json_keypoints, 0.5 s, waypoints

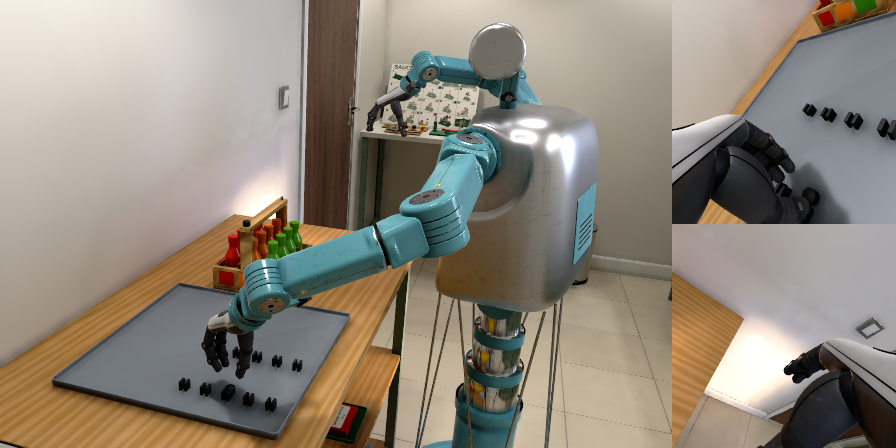R 493 -245 323, 0 0 -100, 100 0 0, 96, tips 15 -12 123, 21 106 124, 4 106 125. L 268 686 60, 0 0 -100, -100 9 0, 28, tips 15 -25 124, 21 -69 125, 4 -69 125. Base. Camera -379 1369 664, 51 -79 -33, -83 -55 4
{"right": {"points": [493.0, -244.6, 443.3, 435.1, -244.6, 323.3, 551.1, -244.5, 323.4], "thumb": [15.0, -12.0, 123.1], "index": [21.2, 105.6, 124.3], "middle": [4.0, 106.3, 125.3]}, "left": {"points": [268.4, 686.9, 180.0, 244.3, 688.6, 60.0, 292.4, 684.3, 60.0], "thumb": [15.3, -25.4, 124.0], "index": [21.3, -68.7, 125.3], "middle": [3.8, -68.5, 125.2]}, "base": [0.0, 0.0, 0.000]}

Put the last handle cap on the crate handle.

{"right": {"points": [493.1, -244.4, 443.3, 435.2, -244.4, 323.2, 551.2, -244.4, 323.3]}, "left": {"points": [269.9, 687.5, 141.3, 250.9, 688.6, 21.3, 287.8, 685.5, 21.2], "thumb": [15.4, -30.9, 124.1], "index": [21.3, -61.9, 125.3], "middle": [3.8, -61.1, 125.3]}}
